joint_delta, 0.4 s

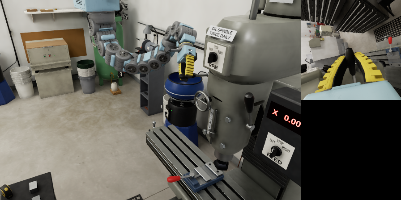R joints -3 22 -27 20 -79 -35 -87, 793 120 1523, 66 -42 -62, -68 0 -73, 19. Torso joints 557. Base. Camera 1460 -428 1869, -77 44 -47, 49 87 1

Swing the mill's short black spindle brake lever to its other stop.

R500499499500494504489535 T501 B500500500
